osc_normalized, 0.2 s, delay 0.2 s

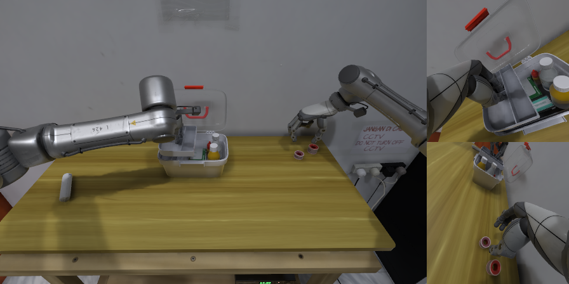R 770 -260 837, 0 0 -100, 26 97 0, 48, tips 13 19 134, 26 82 135, 7 83 135, -11 44 71. L 687 176 872, 3 1 -100, -99 -16 -3, 0, tips 17 -42 134, 26 -55 135, 7 -58 135, -12 -47 60. Base. Head 5 37. Camera 143 7 1275, 80 7 -60, 9 -100 0

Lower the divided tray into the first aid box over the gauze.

[0.000, 0.000, 0.000, 0.000, 0.000, 0.000, 0.08, 0.000, 0.000, 0.000, 0.000, 0.000, 0.000, 0.000, 0.000, 0.000, 0.000, 0.000, 0.000, -0.003, 0.004, -0.053, 0.008, 0.001, 0.000, 1.00, 0.000, 0.000, 0.000, 0.000, 0.000, 0.000, 0.000, 0.000, 0.000, 0.000, 0.000, 0.000, 0.000, 0.000, 0.000, 0.000, 0.000]
